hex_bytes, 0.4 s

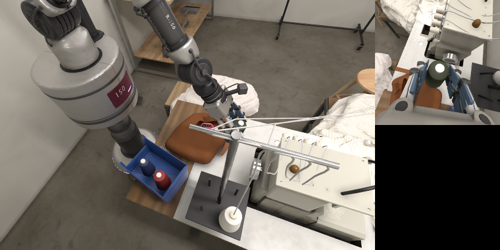R 126 548 358, 52 84 -14, -32 3 -95, 53. Camera 810, -7 83 56, 100 8 0

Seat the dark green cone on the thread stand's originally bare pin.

670B7257E82A89B83CA3A
